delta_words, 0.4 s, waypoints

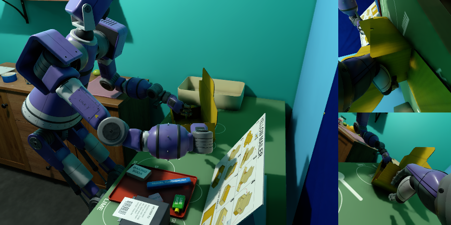R 95 624 917, 3 89 46, 6 -46 89, 26, tips 14 26 125, 24 67 125, 6 67 126, -10 40 66. L 106 658 1235, 88 42 21, -24 0 97, 0, tips 17 -38 106, 19 -52 108, 7 -45 62, -10 -43 55. Base. Camera 1461, -1 47 88, 100 2 0

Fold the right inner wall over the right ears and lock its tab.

R left 2 up 13 away 47 tipaway 6 ccw 5 open 1t500500500i500500500m501500499r500500500 L right 3 down 13 away 4 tipaway 1 tipright 2t504483490i504517488m500500500r500500500 B500500500
